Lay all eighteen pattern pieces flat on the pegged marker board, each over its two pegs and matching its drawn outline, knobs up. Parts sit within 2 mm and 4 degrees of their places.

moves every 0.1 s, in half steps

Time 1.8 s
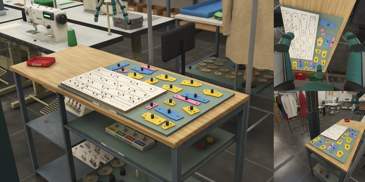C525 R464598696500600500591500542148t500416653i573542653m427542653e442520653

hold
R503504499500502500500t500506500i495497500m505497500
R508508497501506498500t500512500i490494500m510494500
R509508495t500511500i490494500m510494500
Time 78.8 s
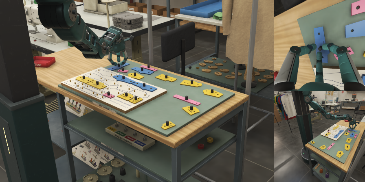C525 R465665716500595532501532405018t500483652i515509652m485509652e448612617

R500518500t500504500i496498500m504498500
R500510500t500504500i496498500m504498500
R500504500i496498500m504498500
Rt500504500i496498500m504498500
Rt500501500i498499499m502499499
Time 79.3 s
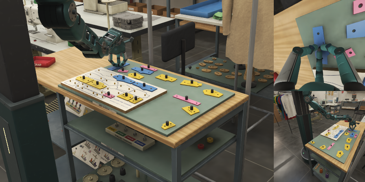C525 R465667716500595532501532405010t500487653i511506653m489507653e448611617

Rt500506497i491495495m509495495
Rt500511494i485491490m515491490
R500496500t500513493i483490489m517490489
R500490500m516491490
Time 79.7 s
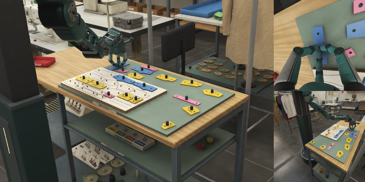C525 R465667716500595532501532405007t500488651i510506652m490506652e448611617

R500480500i484491490
R501472498t500511494
R501464498498496496500
R507458495496490486500
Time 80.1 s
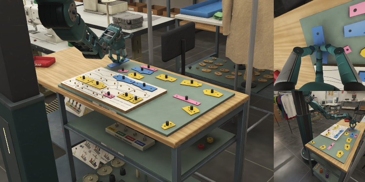C525 R466660716502595531504531405007t500488651i510506652m490506652e448612617

R517448486490474460500
R526446475482456438500
R528460466474446428500
R525482464467442428500
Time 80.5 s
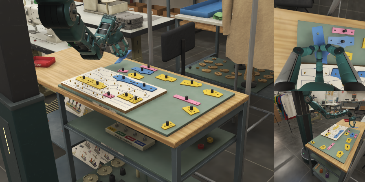C525 R472651710536590524544506410007t500488651i510506652m490506652e446612617

R521494466462438431500
R517494467461436435500
R513490472459434440500
R507490477457432443500
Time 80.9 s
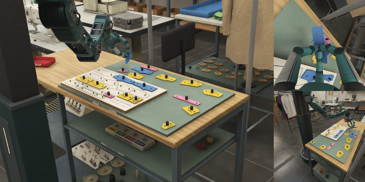C525 R476649703564573524571456445007t500488651i510506652m490506652e442614616

R499486483454428446500
R491486489455426448500
R483484501458426451500
R475484508459424452500
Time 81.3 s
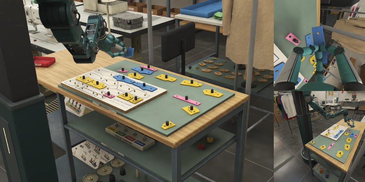C525 R474645702571557542561421504007t500488651i510506652m490506652e438616615

R466482516462422455500
R459484520464420456500
R451484524465418457500
R443486527465418457500
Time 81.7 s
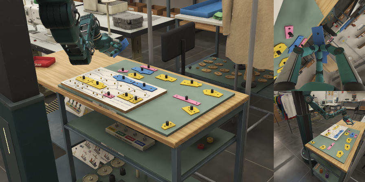C525 R464642707555550567515415551007t500488651i510506652m490506652e433617615

R438490526468418457500
R434492523468418457500
R434498513464420456500
R436502504462422455500
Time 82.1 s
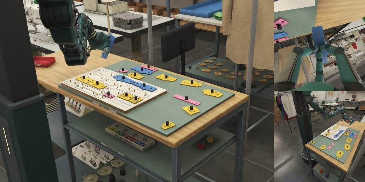C525 R450641711528556578455436562007t500488651i510506652m490506652e429617614

R442510491457424455500
R448516477451428456500
R457518461445434456500
R467522446440438457500
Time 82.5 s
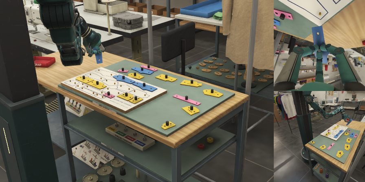C525 R439645705511577562412479543007t500488651i510506652m490506652e424617614

R477526431433442459500
R488530419429450461500
R494534414429458466500
R498538419434466473500
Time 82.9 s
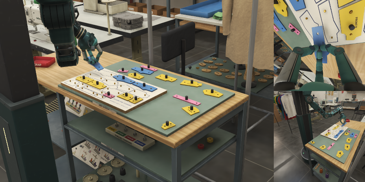C525 R437652687519596522402518509007t500488651i510506652m490506652e420617613

R500536438449476480500
R501530456466484487500
R501520474480490493500
R500510487490496497500
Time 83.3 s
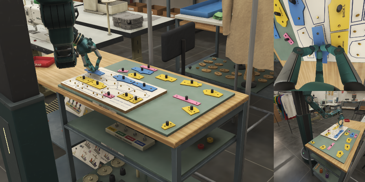C525 R437658678526596502404526493007t500488651i510506652m490506652e418618612

R501504496
hold
R500500500
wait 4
R503504500500498503500
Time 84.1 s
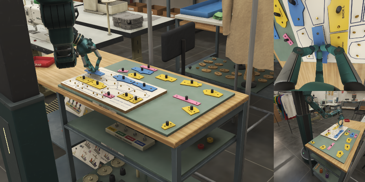C525 R437658678527596501404527493007t500488651i510506652m490506652e418619612

R504510498502496504500
R503514497502498504500
R501516498
R500516500
